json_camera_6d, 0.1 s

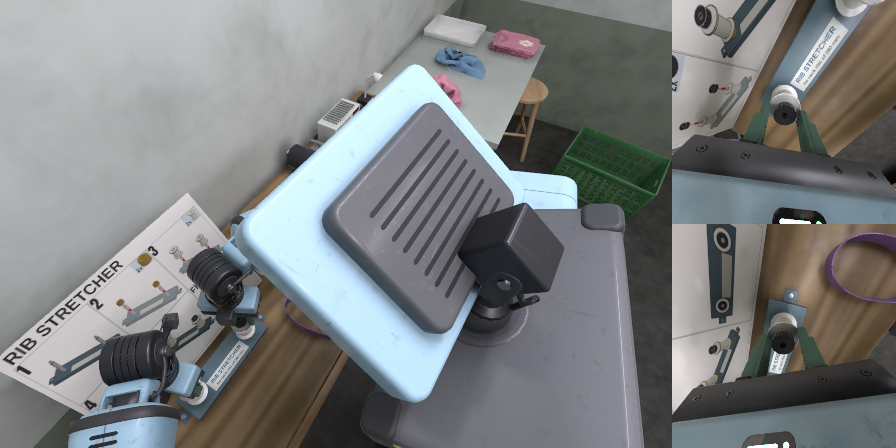R -211 210 764, -1 59 81, 100 5 -2, 38. L -296 321 676, 0 59 80, 98 17 -12, 38. Base. Camera 827, 0 -60 -80
{"right": {"position": [-0.211, 0.210, 0.764], "rotation": [0.054, -0.804, 0.592, 0.999, 0.050, -0.023], "gripper": 0.038}, "left": {"position": [-0.296, 0.321, 0.676], "rotation": [0.208, -0.787, 0.581, 0.978, 0.166, -0.125], "gripper": 0.038}, "base": [0.000, 0.000, 0.000]}

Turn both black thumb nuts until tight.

{"right": {"position": [-0.211, 0.209, 0.764], "rotation": [-0.388, -0.743, 0.545, 0.922, -0.308, 0.237], "gripper": 0.038}, "left": {"position": [-0.295, 0.321, 0.676], "rotation": [-0.240, -0.781, 0.577, 0.971, -0.192, 0.144], "gripper": 0.038}, "base": [0.000, 0.000, 0.000]}
